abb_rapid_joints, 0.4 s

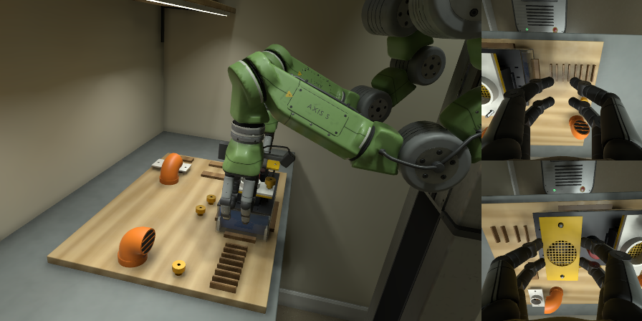R joints -27 -45 80 79 119 148 57, 351 -61 143, 2 -1 -100, 0 100 -1, 53, tips 18 -34 146, 18 34 146, -18 34 146, -18 -34 146. L joints -1 -54 82 84 58 -146 -31, 354 192 138, 0 0 -100, 0 100 0, 24, tips 19 20 147, 18 -20 147, -18 -20 146, -18 20 147. Torso joints 806. Base. Camera 277 735 473, 14 -91 -39, -98 -19 10
T_ROB_R: MoveAbsJ [-27.3,-45.5,80.2,78.6,119.0,148.0,56.8], vmax, fine, tool0;
T_ROB_R: g_MoveTo 52.8;
T_ROB_R: Set_thumb [18.5,-34.4,146.2];
T_ROB_R: Set_index [18.4,34.4,146.2];
T_ROB_R: Set_middle [-18.4,34.4,146.1];
T_ROB_R: Set_ring [-18.4,-34.4,146.3];
T_ROB_L: MoveAbsJ [-1.2,-53.5,81.5,83.8,58.2,-145.5,-30.8], vmax, fine, tool0;
T_ROB_L: g_MoveTo 23.8;
T_ROB_L: Set_thumb [18.8,19.8,146.9];
T_ROB_L: Set_index [18.4,-20.0,146.8];
T_ROB_L: Set_middle [-18.4,-19.5,146.2];
T_ROB_L: Set_ring [-18.4,19.8,146.7];
Set_torso [805.5];
Set_base [0.0,0.0,0.0];

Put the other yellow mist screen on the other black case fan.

T_ROB_R: MoveAbsJ [-27.2,-44.1,76.4,80.0,121.0,145.6,58.7], vmax, fine, tool0;
T_ROB_R: g_MoveTo 37.9;
T_ROB_R: Set_thumb [18.4,-23.7,143.9];
T_ROB_R: Set_index [18.4,17.7,142.5];
T_ROB_R: Set_middle [-18.4,17.6,142.4];
T_ROB_R: Set_ring [-18.4,-17.6,142.6];
T_ROB_L: Set_thumb [18.9,19.7,146.8];
T_ROB_L: Set_index [18.4,-20.3,147.1];
T_ROB_L: Set_middle [-18.4,-19.3,146.1];
T_ROB_L: Set_ring [-18.4,20.0,147.1];
Set_base [0.1,0.0,0.0];
